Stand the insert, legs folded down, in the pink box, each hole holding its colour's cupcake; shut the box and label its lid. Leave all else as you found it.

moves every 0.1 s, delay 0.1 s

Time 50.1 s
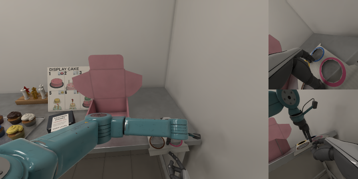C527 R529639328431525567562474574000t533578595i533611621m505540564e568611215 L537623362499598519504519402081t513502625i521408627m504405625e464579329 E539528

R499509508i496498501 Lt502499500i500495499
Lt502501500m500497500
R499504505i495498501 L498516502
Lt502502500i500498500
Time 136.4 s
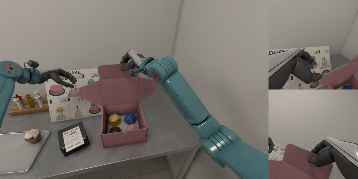C535 R484558374441565548488434574000t517543623i521557626m504554625e560588295 L420578375573567512515500401030t515476624i521431625m504431625e401571279 E491535

R501519492515500503500t499515494i499483493
R501523492515501502500
R501525494515501502500
R500526497515501502500
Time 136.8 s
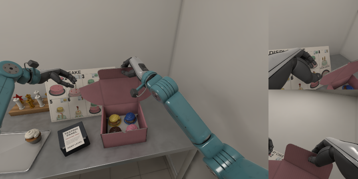C535 R484562370439549562491418556000t516544623i521556626m504555626e562600285 L420578375573567512515500401030t515476624i521431625m504431625e401571279 E491535

R500525498515500502500
R500524498515500502500
R500523499515500502500i499487494m501490495
R500522502514501502500
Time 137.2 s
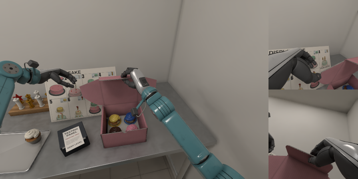C535 R484569368437531571494407536000t515541624i521554625m504555626e559607275 L421578375573567512515500401030t515476624i521431625m504431625e401571279 E491535

R499521504512501502500
R499520504511500502500t501518493i499489496
R499519504511500502500
R499515504
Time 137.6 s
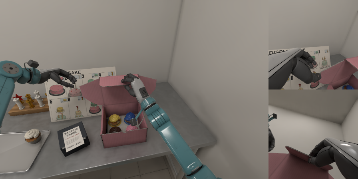C535 R484574368436514576498401516000t515541624i521553625m505556626e552610270 L420578375573567512515500401030t515476624i521431625m504431625e401571279 E491535

R499510503501500500500
hold
R499507503
hold
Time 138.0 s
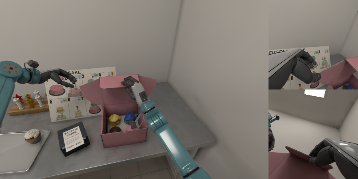C535 R484576368436509577499401511000t515541624i522553625m505557626e551610270 L420578375573567512515500401030t515476624i521431625m504431625e401571279 E491535

hold
R500500501500500500500t503518493m499488495
hold
hold
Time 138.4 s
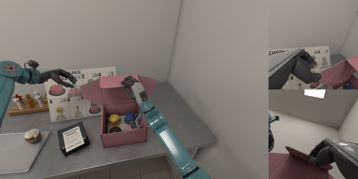C535 R485575368436507577499400509000t515541624i521553625m504556626e551610270 L421578375573567512515500401030t515476624i521431625m504431625e401571279 E491535

R500504502
R500500500500500500500
hold
hold
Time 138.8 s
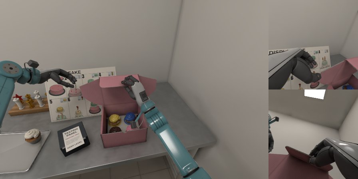C535 R485574367436507577499400508000t515541624i521553625m503555625e551610270 L421578375573567512515500401030t515476624i521431625m504431625e401571279 E491535

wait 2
Rt501510497i499495498m501495498
Rt500501500i500499500m500499500
Rt500499500i500501500m500501500
Rt500499500i500502500m500502500
Rt500498499i500502499m500502499
Rt500497500i500502500m500502500
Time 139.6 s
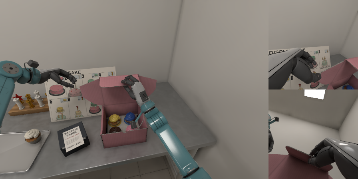C535 R485574368436507577499400509003t515539625i521556625m504558626e551610270 L421578375573567512515500401030t515476624i521431625m504431625e401571279 E491535

Rt500491500i500508500m500508500
Rt500487500i500515499m500513499
Ri499515499m501514499
Ri499512499m501510499
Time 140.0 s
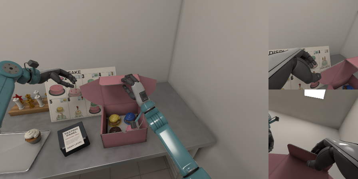C535 R485574368436507577499400509028t515527624i521571625m504571625e551610270 L421578375573567512515500401030t515476624i521431625m504431625e401571279 E491535

Rm501505499
hold
R500500502495500499500i500498500m500499500
R500500503489501497500i500496500m500497500
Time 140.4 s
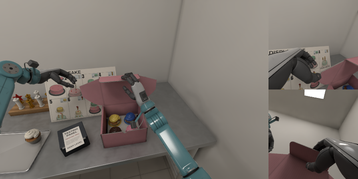C535 R485574368436510576499401511037t514525624i521577624m505577624e552610270 L421578375573567512515500401030t515476624i521431625m504431625e401571279 E491535

R500497502487501497500i500495500m500495500
R500493500487500498500t501500500i500495500m500495500
R507488491490500498500i500495500m499495500
R521484476494500499500i500496501m499496501
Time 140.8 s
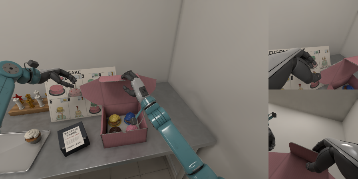C535 R486572367437525574495404529032t515525624i521572625m504572625e558609272 L421578375574567512515500401030t515476624i521431625m504431625e401571278 E491535

R525481470491499499500m499496500
R517478477483496499500m500499500
R505475487477494499500
R499473495474494499500
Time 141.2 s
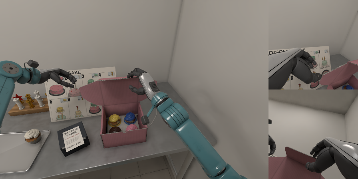C535 R492564357435541563493413549029t515525624i521569626m504570625e572604275 L420578375573567512515500401030t515476624i521431625m504431625e401571279 E491535

R499473502473495499500
R503475510473495499500
R510482518473495500500
R520490526473496501500
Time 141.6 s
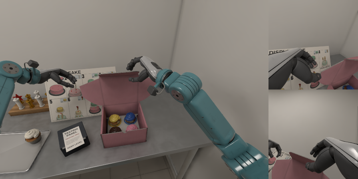C535 R494555360431562538487438578029t515525624i521569626m504570625e576588292 L421578375573567512516500401030t515476624i521431625m504431625e401571279 E491535

R529500532474497501500
R536510537475497501500
R541518538476498502500
R542523537477498502500
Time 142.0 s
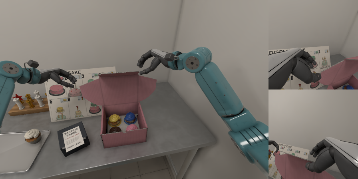C535 R508558373429569510485470594029t515525624i521569626m504570625e580576298 L421578375573567512516500401030t515476624i521431625m504431625e401571279 E491535

R542528536479499502500
R541532535481500502500
R536537531485500501500
R530542528491500500500
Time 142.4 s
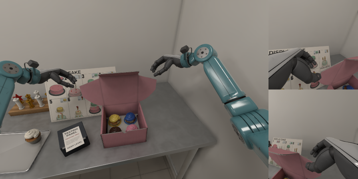C535 R525571387426567490483496598029t515525624i521569626m504570625e578568302 L421578375573567512516500401030t515476624i521431625m504431625e401571278 E491535

R515540519 L506505500
R497530508499501499500 L516514501
R485522500 L524522502
R481519497 L527524502500499500500
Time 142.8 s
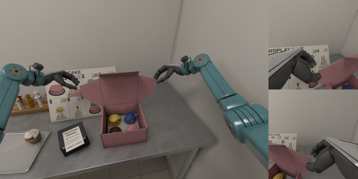C535 R526584391427567487483500599029t515525624i521569626m504570625e574569304 L426583375573567512515500401030t515476624i521431625m504431625e403575278 E491535

R485515497 L521519501
R492508499 L511509500
hold
hold
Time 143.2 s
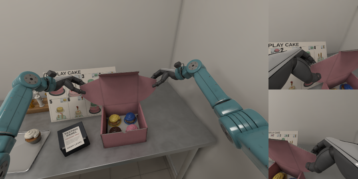C535 R521588390427567488483500599029t515525624i521569626m504570625e572571303 L432588376573567512516500401030t515476624i521431625m504431625e406579277 E491535

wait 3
L499500500
hold
L499500500
hold
hold
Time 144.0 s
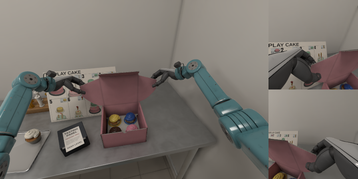C535 R521588390427567488483500599029t515525624i521569626m504570625e572571303 L431588376573567512516500401030t515476624i521431625m504431625e406578277 E491535

hold
Rt500504500i500494500m500496500 Lt500495500i500504500m500505500
hold
Rt500504500i500494500m500495500 Lt500495500i500504500m500505500
Rt500504500i500494500m500495500 Lt500495500i500504500m500505500
Rt500504500i500494500m500495500 Lt500496500i500504500m500505500
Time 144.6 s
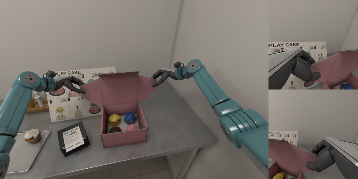C535 R521588390427567488484500599020t516529624i521563626m504565625e572571303 L431588376573567512516500401021t516471624i521435625m504436625e406578277 E491535

Rt500504500i500494500m500495500 Lt500496500i500504500m500505500
Rt500504500i500494500m500495500 Lt499495500i500504500m500506500
Rt499504500i500494500m500495500 Lt499495500i500505500m500506500
Rt499504500i500494499m500495500 Lt500495500i500505500m500506500
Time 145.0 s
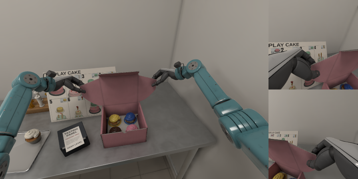C535 R521588390427567488484500599008t516534624i521556626m504559625e572571303 L431588376573567512516500401009t515466625i521440625m504443626e406578277 E491535

Rt500504500m500495500 Lt500495500i500505500m500506500
Rt500505500m500495500 Lt500495500i500505500
Rt500501500i500499500m501500500 Lt500500499i500505500m500501499
Rt501506498i500495498m500500499 L500500500t500495498i500501499m500503498
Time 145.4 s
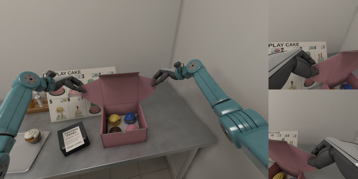C535 R521588391427567488484500599001t515537625i521552626m504553625e572571303 L431588376573567512516500401001t515462625i521446626m504447627e406578277 E491535

Rt501511495i499491496m500498498 Lt501489497i500504498m500505498
Rt502515494i499489495m500496498 Lt502483495i499507497m500507497
Lt502482494i499508497m501508497
Ri500489496 Lm501508496
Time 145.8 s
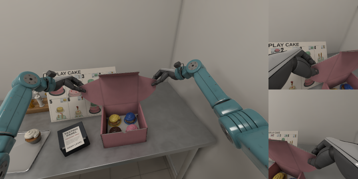C535 R521588390427567488484500599000t515539624i521551625m504553624e572571303 L431588376573567512516500401000t515460625i520447625m504447626e406578277 E491535

Li500508496
Lm500509496
Rt501514495
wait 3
R501500494500507500500 L501500495500493500500
R501500489500514500500 L503500490499486500500
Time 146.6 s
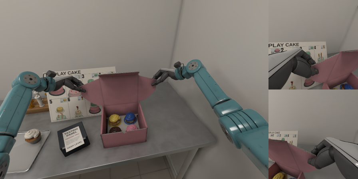C535 R521588390427567489485500599000t516538624i522551625m504553624e574573301 L431588375573567513517500402000t515460625i521448624m503447626e405580276 E491535

R500500485500517500500 L505500486499483500500
R499500486500518500500 L505500486500482500500
R498500486500518501500 L506500487500482499500
R497500485500517501500 L507500487500483499500
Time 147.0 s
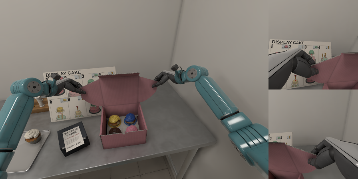C535 R522588386427567507510500599000t515539624i522550625m504553625e582583293 L433588371567567531541500409000t514460625i521448624m503447627e405590268 E491535

R495499484500515500500e506512488 L510500487500485500500i499507498m502510495
R493499483500514500500i498489495m500495497 L513500486500486500500
R490500482500513501500 L516500486500487499500
R489501482500512501500t503513496 L517501487500488499500
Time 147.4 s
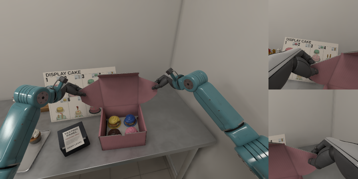C535 R521588380430567524532500595000t514539623i522551625m504553624e583588288 L435588365559567545561500421000t514460624i521447625m504447627e409597263 E491535

R487501484500510500500 L518501489499489500500
R485501485499509500500 L518501490499491500500
R485501486499508500500m501498500 L518502491500492500500e509504500
R485501487500508500500 L518502492500492500500e502500501
